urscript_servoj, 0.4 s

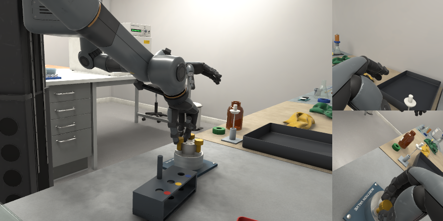R joints 18 79 -62 124 54 -25 -1, 412 -205 93, -1 0 -100, 55 84 -1, 16, tips 17 31 123, 25 63 124, 6 63 124, -14 42 57. L joints -11 34 -24 117 -1 -21 75, 541 152 216, 43 -64 -64, -90 -29 -32, 96, tips 17 13 122, 29 -106 123, 6 -107 125, -18 -107 121. Torso joints 773. Base. Camera 342 -971 337, 4 98 -21, 100 -3 4
servoj([0.3126, 1.3722, -1.0797, 2.1696, 0.9356, -0.4409, -0.0124]) # right
rq_move(213) # right
set_thumb([0.017, 0.031, 0.123]) # right
set_index([0.025, 0.063, 0.124]) # right
set_middle([0.006, 0.063, 0.124]) # right
set_ring([-0.014, 0.042, 0.057]) # right
servoj([-0.2005, 0.5908, -0.4274, 2.0438, -0.0248, -0.3704, 1.3170]) # left
rq_move(0) # left
set_thumb([0.017, 0.013, 0.122]) # left
set_index([0.029, -0.106, 0.123]) # left
set_middle([0.006, -0.107, 0.125]) # left
set_ring([-0.018, -0.107, 0.121]) # left
set_torso([0.773])
set_base([0.000, 0.000, 0.0000])

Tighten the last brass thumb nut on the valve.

servoj([-0.1616, 1.0042, -0.7176, 2.1944, 0.1013, -0.8401, 0.8228]) # right
rq_move(253) # right
set_thumb([0.020, 0.051, 0.116]) # right
set_index([0.024, 0.053, 0.121]) # right
set_middle([0.006, 0.053, 0.120]) # right
set_ring([-0.013, 0.042, 0.056]) # right
servoj([-0.2010, 0.5906, -0.4265, 2.0412, -0.0242, -0.3676, 1.3169]) # left
set_base([0.000, 0.000, 0.0001])
